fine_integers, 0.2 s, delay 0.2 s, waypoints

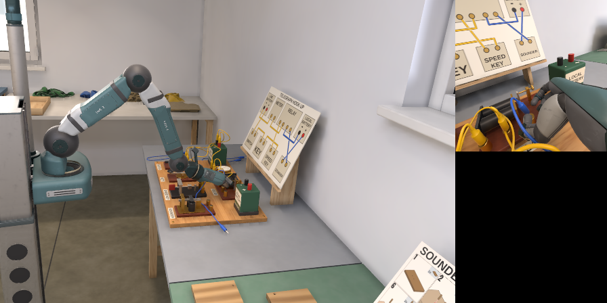R 675 -26 66, 61 48 -63, 62 -79 0, 12, tips 17 27 107, 17 66 108, 6 43 74. Base. Camera 37 -1443 755, 39 86 -33, 92 -39 7
67489,-2608,6630,-24604,-8515,-11802,1225,1725,2746,10694,1733,6597,10786,640,4345,7417,0,0,0

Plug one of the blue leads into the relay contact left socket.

67469,-2639,6820,-24581,-8622,-11754,1044,1743,2910,10660,1721,6558,10781,639,4342,7413,4,0,0
